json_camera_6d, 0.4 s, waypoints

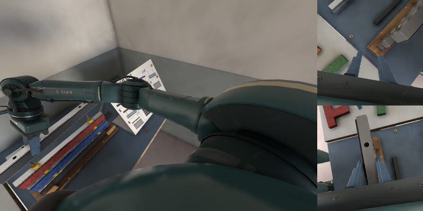R -419 143 383, -23 92 32, -87 -34 34, 27. L -515 265 301, -2 24 97, 100 -2 3, 34. Base. Camera 605, 0 -70 -71
{"right": {"position": [-0.419, 0.143, 0.383], "rotation": [-0.426, 0.200, -0.882, -0.874, -0.342, 0.345], "gripper": 0.027}, "left": {"position": [-0.515, 0.265, 0.301], "rotation": [-0.029, -0.970, 0.242, 0.999, -0.023, 0.027], "gripper": 0.034}, "base": [0.000, 0.000, 0.000]}

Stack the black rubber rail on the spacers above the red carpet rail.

{"right": {"position": [-0.422, 0.140, 0.386], "rotation": [-0.452, 0.188, -0.872, -0.873, -0.296, 0.388], "gripper": 0.000}, "left": {"position": [-0.515, 0.265, 0.302], "rotation": [-0.035, -0.967, 0.251, 0.999, -0.030, 0.025], "gripper": 0.034}, "base": [0.000, 0.000, 0.000]}
